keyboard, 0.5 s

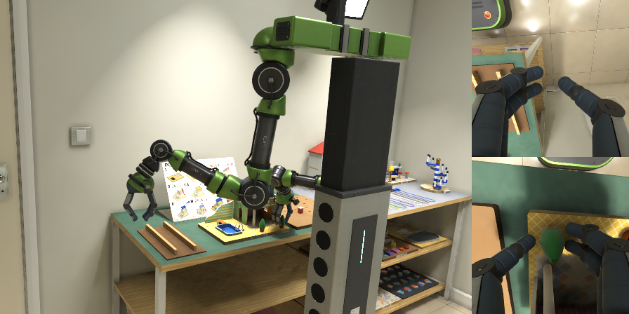R 250 634 1761, -4 100 -2, -72 -4 -69, 35, tips 0 -27 145, 12 26 147, -12 25 146. L -303 471 1295, 0 100 0, -91 0 -41, 18, tips 0 18 146, 12 -17 147, -12 -17 147. Base. Camera 680, 1 19 98, 100 -5 0

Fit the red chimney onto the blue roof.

R> d1 r33 w1 z3 index 0 -1 0
